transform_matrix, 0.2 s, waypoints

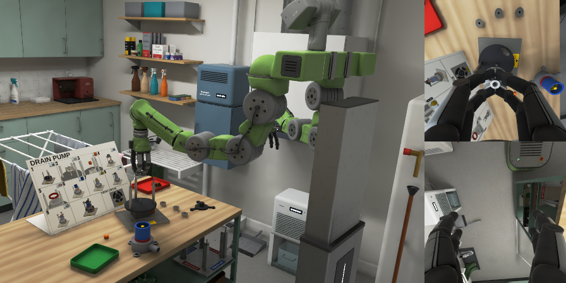R 465 -394 210, 0 0 -100, 0 100 0, 126, tips 18 -74 147, 18 74 147, -18 74 147, -18 -74 147. L 599 304 207, 0 0 -100, -97 25 0, 0, tips 19 6 146, 18 -7 145, -18 -6 146, -18 7 146. Base. Camera -624 1213 759, 65 -71 -26, -73 -68 5
right matrix: -1.000 0.001 -0.002 0.465 0.001 1.000 0.001 -0.394 0.002 0.001 -1.000 0.210; gripper: 0.126; thumb: 0.018 -0.074 0.147; index: 0.018 0.074 0.147; middle: -0.018 0.074 0.147; ring: -0.018 -0.074 0.147
left matrix: -0.247 -0.969 0.002 0.599 -0.969 0.247 -0.001 0.304 0.000 -0.002 -1.000 0.207; gripper: 0.000; thumb: 0.019 0.006 0.146; index: 0.018 -0.007 0.145; middle: -0.018 -0.006 0.146; ring: -0.018 0.007 0.146
base: 0.000 0.000 0.000

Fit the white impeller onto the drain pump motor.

right matrix: -1.000 0.000 -0.001 0.465 0.000 1.000 0.001 -0.393 0.001 0.001 -1.000 0.210
left matrix: -0.243 -0.970 0.004 0.597 -0.970 0.243 -0.001 0.307 0.000 -0.004 -1.000 0.205; thumb: 0.019 -0.009 0.137; index: 0.018 0.016 0.133; middle: -0.018 0.016 0.133; ring: -0.018 -0.015 0.134
base: 0.000 0.001 0.000
